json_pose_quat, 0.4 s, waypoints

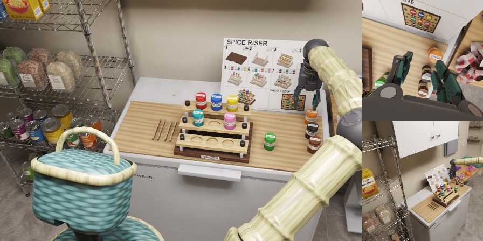R 829 -558 130, -1 1 -100, -12 -99 -1, 56. Camera -277 -271 1077, 72 14 -68, 11 -99 -8
{"arm": {"position": [0.829, -0.558, 0.130], "rotation": [0.003, -0.998, 0.060, 0.006], "gripper": 0.056}}

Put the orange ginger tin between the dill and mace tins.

{"arm": {"position": [0.843, -0.593, 0.102], "rotation": [0.000, -0.998, 0.060, 0.003]}}
